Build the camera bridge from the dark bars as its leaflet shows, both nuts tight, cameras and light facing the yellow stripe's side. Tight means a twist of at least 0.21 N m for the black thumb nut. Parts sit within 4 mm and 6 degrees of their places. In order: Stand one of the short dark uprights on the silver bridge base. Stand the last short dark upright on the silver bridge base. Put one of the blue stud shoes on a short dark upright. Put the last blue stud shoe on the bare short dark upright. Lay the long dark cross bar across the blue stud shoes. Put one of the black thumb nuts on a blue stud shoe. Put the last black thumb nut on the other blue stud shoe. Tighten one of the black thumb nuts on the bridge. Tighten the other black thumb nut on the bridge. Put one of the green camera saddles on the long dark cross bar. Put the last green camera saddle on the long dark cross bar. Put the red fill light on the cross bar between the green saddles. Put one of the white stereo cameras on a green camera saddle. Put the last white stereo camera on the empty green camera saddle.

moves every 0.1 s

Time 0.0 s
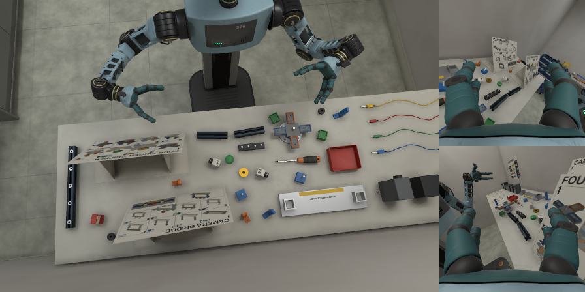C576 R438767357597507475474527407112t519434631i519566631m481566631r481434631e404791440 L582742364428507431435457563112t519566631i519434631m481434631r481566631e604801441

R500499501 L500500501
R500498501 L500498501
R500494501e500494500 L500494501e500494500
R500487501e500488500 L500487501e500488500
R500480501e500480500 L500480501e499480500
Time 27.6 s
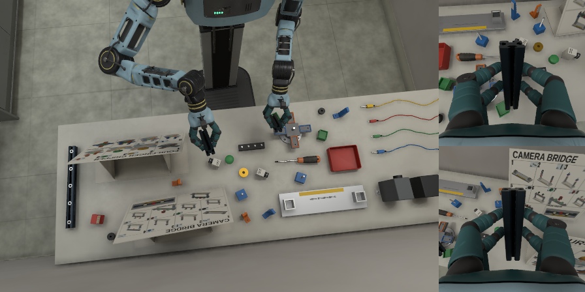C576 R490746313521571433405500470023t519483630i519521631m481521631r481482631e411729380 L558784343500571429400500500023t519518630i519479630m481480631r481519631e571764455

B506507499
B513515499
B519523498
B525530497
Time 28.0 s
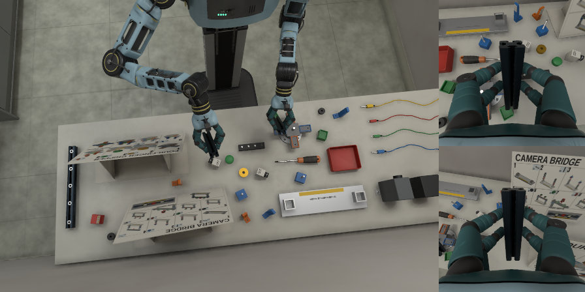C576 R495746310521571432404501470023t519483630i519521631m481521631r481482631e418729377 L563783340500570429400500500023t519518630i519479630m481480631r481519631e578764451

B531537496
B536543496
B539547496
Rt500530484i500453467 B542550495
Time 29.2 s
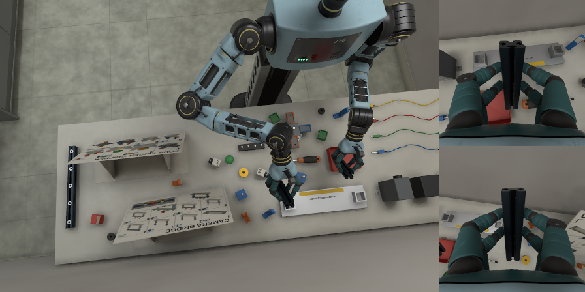C576 R556746268518571432403500474023t519483630i519521631m481521631r481482631e480729339 L626784296497571429400499504023t519518630i519479630m481480631r481519631e643764407

B523527497
Lt500472487i500545469m500547464 B517519498
B510512499
hold
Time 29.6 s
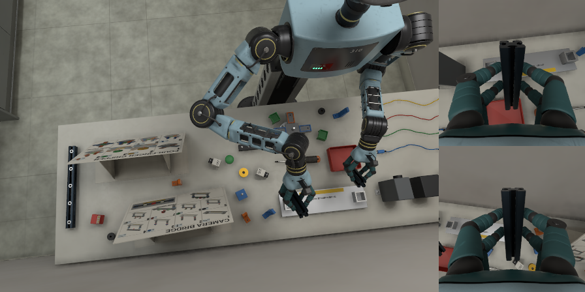C576 R565746262518571432403500475023t519483630i519521631m481521631r481482631e489729333 L635784289496571429400499505023t519519630i519479630m481480631r481519631e653764401

hold
hold
hold
hold
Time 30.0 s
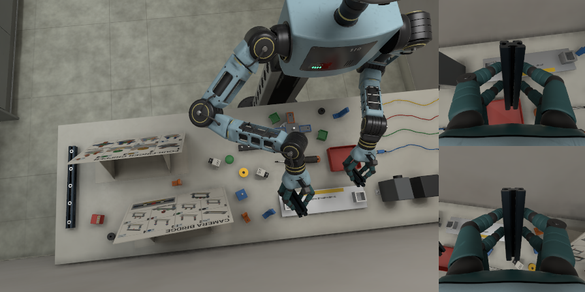C576 R564746263518571432403500475023t519483630i519521631m481521631r481482631e490729333 L634783289497570429400500505023t519519630i519479630m481480631r481519631e653764400

hold
hold
hold
hold
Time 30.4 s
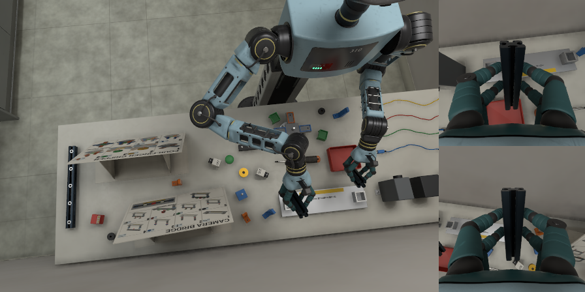C576 R565746262518571432403500475023t519483630i519521631m481521631r481482631e490729333 L635784289497571429400500504023t519519630i519479630m481480631r481519631e653764400

hold
hold
hold
R496502501496492508500
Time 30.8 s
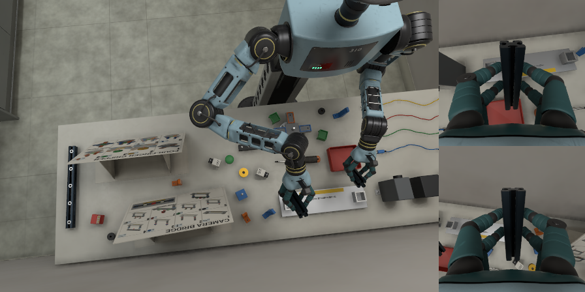C576 R565746262518571432403500475023t519483630i519521631m481521631r481482631e490729333 L634784289497571429400500504023t519519630i519479630m481480631r481519631e653764400

R491505501493484517500
R485508500488474528500
R481511499485467536500t500530486r500543469
R479513498482462542500
